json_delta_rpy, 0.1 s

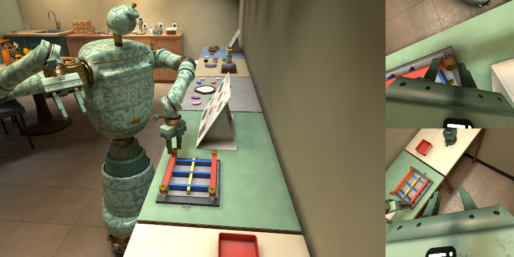R 460 -431 333, 64 -8 -76, -12 -99 0, 46. L 527 -78 67, 0 0 -100, -3 100 0, 45. Base. Camera 1242 -743 652, -60 66 -45, 74 67 -2

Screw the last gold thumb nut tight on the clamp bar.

{"left": {"position": {"x": -0.2, "y": 0.0, "z": 9.6}}}
